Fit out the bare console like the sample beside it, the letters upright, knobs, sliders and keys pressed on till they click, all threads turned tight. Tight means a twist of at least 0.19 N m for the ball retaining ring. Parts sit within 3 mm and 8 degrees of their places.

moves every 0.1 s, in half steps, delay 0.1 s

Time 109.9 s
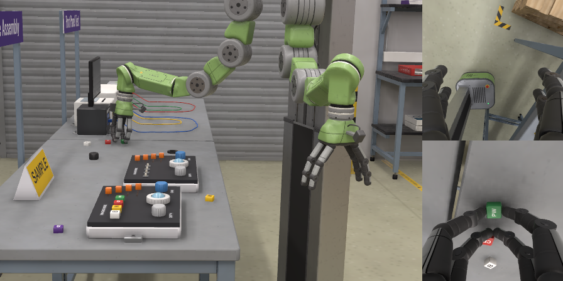C512 R413624850487599495542500409019t518485646i518520646m482506647r482494647e493566825 L574597610500600500406500467126t518574647i518426647m482426647r482574647e568550685

Rt500539473i500448460m500452453r500548453
Rt500541469i500445453m500450446r500550447
Rm500451447r500549448
Rt500539471m500451448r500549449
Ri500445453
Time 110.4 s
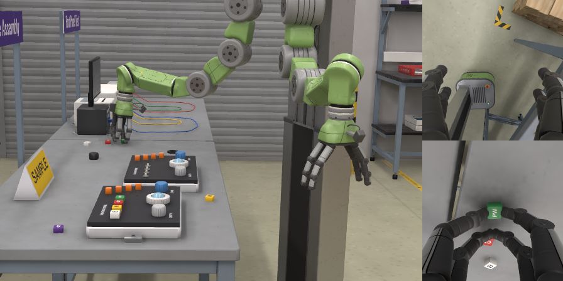C512 R413624850487599495542500409014t518488644i518519645m482504645r482496645e493566825 L574597610500600500406500467126t518574647i518426647m482426647r482574647e568550685

R502496501
R502492501
R503478500498496499500
R505464494498492499500
R509446474500486500500
R518438448500480500500
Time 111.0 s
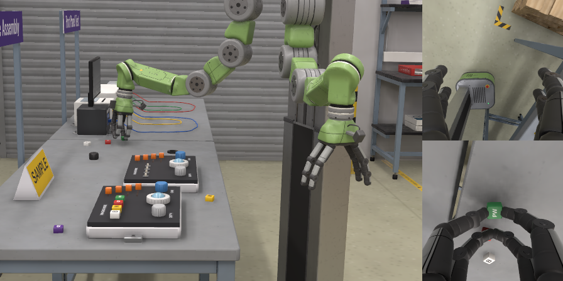C512 R414619849488599493546500411014t518488644i518519645m482504645r482496645e493565825 L574597611500600500406500467126t518574647i518426647m482426647r482574647e568550685

R525440414500474500500
R534452389500470500500
R537468374498468499500
R539480371498468499500
R539490368498468499500
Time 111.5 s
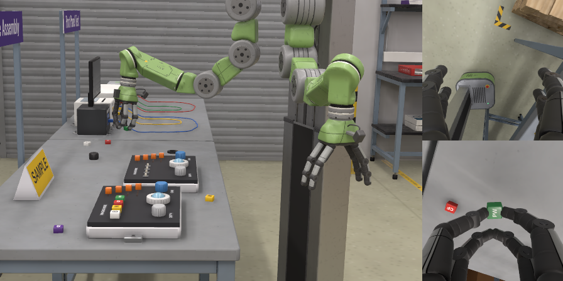C512 R421607824489599491566501425014t518488644i518519645m482504645r482496645e502566815 L574597610500600500406500467126t518574647i518426647m482426647r482574647e568550685

R539496368498468499500
R539500371498468499500
R541500369498468499500
R540500366497468500500
R539500368497468500500
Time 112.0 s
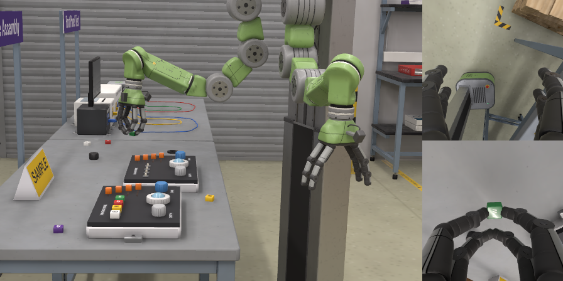C512 R431606790492599489584501446014t518488644i518519645m482504645r482496645e509568807 L574597610500600500406500467126t518574647i518426647m482426647r482574647e568550685

R541500369498466499500
R539498368498468499500
R539498368497468500500
R539500371497468500500
R541500369497468498500
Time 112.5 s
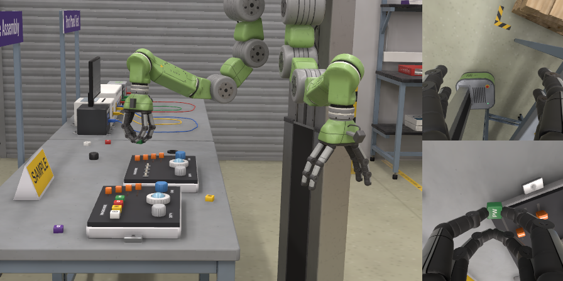C512 R441606756495599488596501471014t518488644i518519645m482504645r482496645e508567799 L574597610500600500406500467126t518574647i518426647m482426647r482574647e568550685

R539500371497468498500
R537502381497470500500
R533504396497474500500
R525506417497480500500
R520508435497484500500
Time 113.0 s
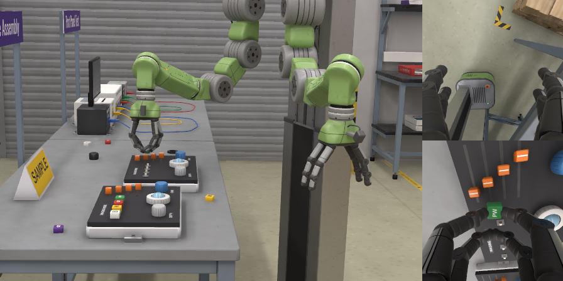C512 R450607726500599487600500496014t518488644i518519645m482504645r482496645e503565786 L574598610500600501406500467126t518574647i518426647m482426647r482574647e568550685

R515512459497488500500t500538473i500445452
R509512477498492499500
hold
R501500498
R500500503499500502500
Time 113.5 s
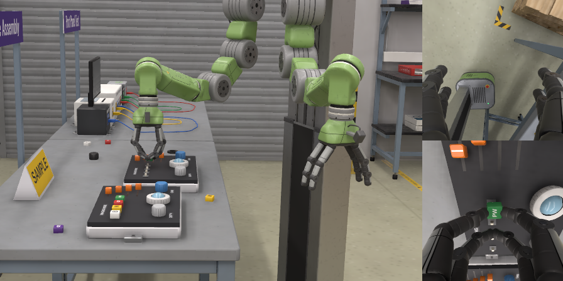C512 R453610717501599486600499504014t518488645i518518645m482504645r482496645e502564783 L574597610500600501406500467126t518574647i518426647m482426647r482574647e568550686

hold
hold
R502498501
hold
R499500502
R496504502
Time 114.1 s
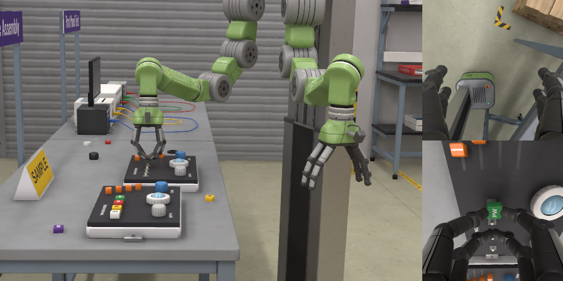C512 R453610717500599486600500504014t518488645i518518645m482504645r482496645e502564783 L574597610500600501406500467126t518574647i518426647m482426647r482574647e568550685

R495508504
R498510503
R500510503
R500510503
R500512503
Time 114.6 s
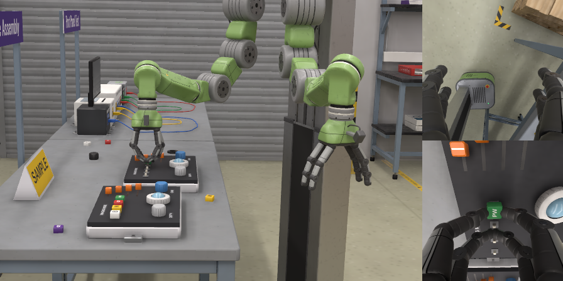C512 R452613717500599486600500504014t518488645i518518645m482504645r482496645e502565783 L574597610500600501406500467126t518574647i518426647m482426647r482574647e568550685

R500514503
R500518503
R503522502
R503528502
R500534503t500539470i500446455
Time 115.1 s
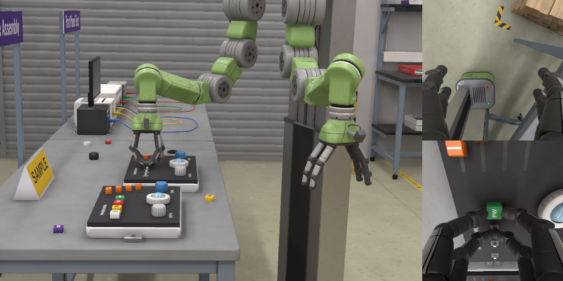C512 R452615717500599486600501504014t519488645i518518644m482504644r482496645e502565783 L574597611499600500406499467126t518574647i518426647m482426647r482574647e568550685

R500530503
R500520503
R500508503
R502496504
R503490502
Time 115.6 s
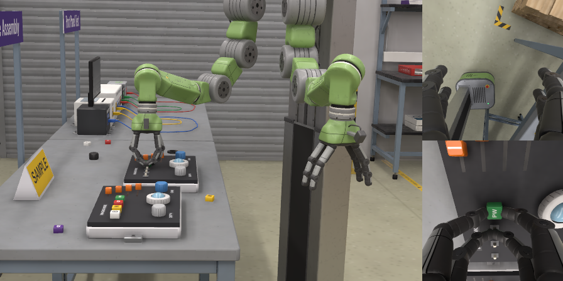C512 R452614717501599486600500504014t519488644i518518645m482504644r482495645e502565783 L574598610500600501406500467126t518574647i518426647m482426647r482574647e568550685

hold
hold
R502492501
hold
R502494501t500522488i500466483m500469479r500531479
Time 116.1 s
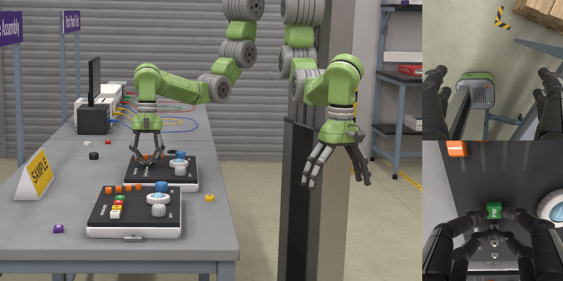C512 R452614717501599486600500504014t519488644i518518645m482504644r482495645e502565783 L574597610500600501406500467126t518574647i518426647m482426647r482574647e568550685

Rt500499500i500499500m500499500r500501500
R502496501i500501500m500501500r500499500
Rt500499500r500499500
R500498503t500499499i500501499m500500499r500499499
R502496504t500499499i500501499m500501499r500499499
R501488506t500490500i500509500m500513500r500488500
